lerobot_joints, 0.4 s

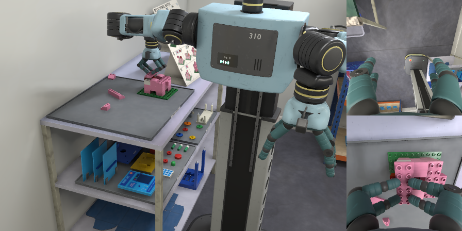R joints -45 81 -121 84 95 76 -93, -278 -525 95, 1 0 -100, -4 100 0, 12, tips 19 -14 108, 19 14 108, -19 15 109, -19 -15 109. L joints 106 48 -94 91 -79 98 -47, 504 236 311, 0 0 -100, 0 -100 0, 112, tips 19 66 131, 19 -66 131, -19 -66 131, -19 66 131. Torso joints 740. Base. Camera 1195 274 728, -81 -37 -45, -43 90 2
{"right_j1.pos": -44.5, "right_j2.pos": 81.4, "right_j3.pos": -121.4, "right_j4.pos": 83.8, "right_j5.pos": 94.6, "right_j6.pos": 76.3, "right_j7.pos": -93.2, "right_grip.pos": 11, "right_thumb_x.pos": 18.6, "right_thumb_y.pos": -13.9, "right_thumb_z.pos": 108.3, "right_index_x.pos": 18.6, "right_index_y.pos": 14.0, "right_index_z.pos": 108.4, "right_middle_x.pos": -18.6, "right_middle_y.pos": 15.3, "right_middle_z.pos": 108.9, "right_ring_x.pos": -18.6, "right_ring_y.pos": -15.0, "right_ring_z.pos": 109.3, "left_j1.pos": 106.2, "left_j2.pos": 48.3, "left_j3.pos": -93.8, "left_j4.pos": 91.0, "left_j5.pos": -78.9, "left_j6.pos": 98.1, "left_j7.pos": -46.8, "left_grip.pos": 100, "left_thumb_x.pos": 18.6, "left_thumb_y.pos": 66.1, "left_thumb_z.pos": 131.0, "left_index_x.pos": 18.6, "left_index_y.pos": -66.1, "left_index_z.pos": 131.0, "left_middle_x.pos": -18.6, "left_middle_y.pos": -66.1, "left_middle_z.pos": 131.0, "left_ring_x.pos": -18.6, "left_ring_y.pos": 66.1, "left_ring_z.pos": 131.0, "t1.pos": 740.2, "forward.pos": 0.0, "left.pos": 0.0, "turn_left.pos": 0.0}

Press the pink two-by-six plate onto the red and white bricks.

{"right_j1.pos": -44.0, "right_j2.pos": 81.7, "right_j3.pos": -121.0, "right_j4.pos": 84.2, "right_j5.pos": 94.6, "right_j6.pos": 74.9, "right_j7.pos": -93.5, "right_grip.pos": 0, "right_thumb_x.pos": 18.6, "right_thumb_y.pos": -9.4, "right_thumb_z.pos": 106.4, "right_index_x.pos": 18.6, "right_index_y.pos": 6.1, "right_index_z.pos": 103.4, "right_middle_x.pos": -18.6, "right_middle_y.pos": 5.3, "right_middle_z.pos": 101.4, "right_ring_x.pos": -18.6, "right_ring_y.pos": -4.0, "right_ring_z.pos": 100.8, "left_j1.pos": 106.2, "left_j2.pos": 48.4, "left_j3.pos": -93.8, "left_j4.pos": 91.0, "left_j5.pos": -79.0, "left_j6.pos": 98.1, "left_j7.pos": -46.8, "left_grip.pos": 100, "left_thumb_x.pos": 18.6, "left_thumb_y.pos": 66.1, "left_thumb_z.pos": 131.0, "left_index_x.pos": 18.6, "left_index_y.pos": -66.1, "left_index_z.pos": 131.0, "left_middle_x.pos": -18.6, "left_middle_y.pos": -66.1, "left_middle_z.pos": 131.0, "left_ring_x.pos": -18.6, "left_ring_y.pos": 66.1, "left_ring_z.pos": 131.0, "t1.pos": 740.2, "forward.pos": 0.1, "left.pos": 0.0, "turn_left.pos": 0.0}
